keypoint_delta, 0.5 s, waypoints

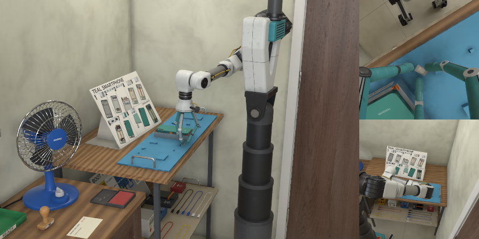R 25 783 2012, -2 100 0, -99 -2 -17, 22, tips 0 -18 200, 15 9 200, -15 8 200. Base. Camera 809, 0 32 95, 100 -1 0

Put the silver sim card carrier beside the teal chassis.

R500508499503499501494499500t500500500i500500500m500500500 B500500500
